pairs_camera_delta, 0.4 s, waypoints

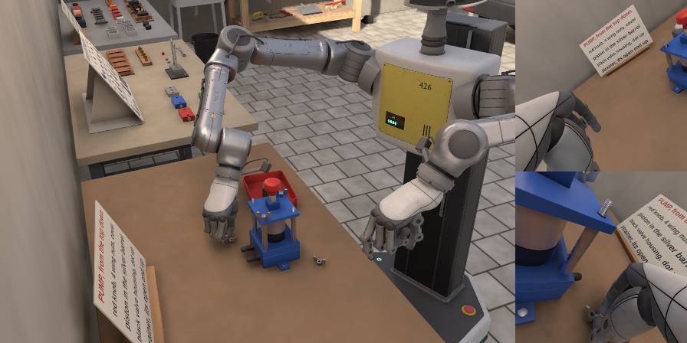R -77 165 1260, 4 86 51, -40 48 -78, 0, tips 18 44 123, 19 61 125, 7 47 80, -11 44 72. L 247 144 942, 5 86 50, 93 -22 29, 41, tips 13 -11 130, 17 -90 131, 7 -47 80, -11 -43 71. Camera 785, -5 -86 -51

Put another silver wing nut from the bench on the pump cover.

R: position x=-2 y=-46 z=-27 rotation rx=-0.1 ry=-0.1 rz=+0.1 thumb thumb_x=+2 thumb_y=+18 thumb_z=-9 index index_x=+4 index_y=-17 index_z=-10 middle middle_x=+0 middle_y=+0 middle_z=-4 ring ring_x=+0 ring_y=+0 ring_z=-5 | L: position x=+0 y=+0 z=+0 grip=-1 thumb thumb_x=+0 thumb_y=+0 thumb_z=+0 index index_x=+0 index_y=+0 index_z=+0 middle middle_x=+0 middle_y=+0 middle_z=+0 ring ring_x=+0 ring_y=-1 ring_z=+0
